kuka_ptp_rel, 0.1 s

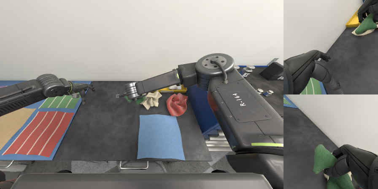R joints 95 8 -115 99 -130 69 -76, 512 55 910, 2 0 -100, 100 4 2, 18, tips 13 22 105, 18 53 106, 3 53 105, -11 48 103, -23 48 92. L joints 100 80 -111 120 66 -47 34, 480 312 962, 0 0 -100, -97 26 0, 81, tips 13 10 103, 20 -89 104, 5 -89 105, -8 -34 56, -17 -33 50. Torso joints 730. Base. Head 0 50. Camera 131 2 1396, 64 0 -77, 0 -100 0

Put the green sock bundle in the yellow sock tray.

R: PTP_REL {A1 0.39, A2 1.18, A3 -0.03, A4 -0.56, A5 0.46, A6 -1.07, A7 -1.56}
R: GRIP(2.6)
